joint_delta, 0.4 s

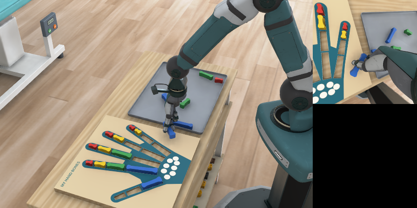R joints 28 19 126 35 65, 414 -143 58, 3 60 -80, -4 -80 -60, 0, tips 49 44 120, 21 45 120, 5 41 64. Torso joints 530. Base. Camera 727 819 1001, -19 -75 -64, -97 25 0

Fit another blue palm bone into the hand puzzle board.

R432546438515364500t498502500i500499500m500499500 B500500500
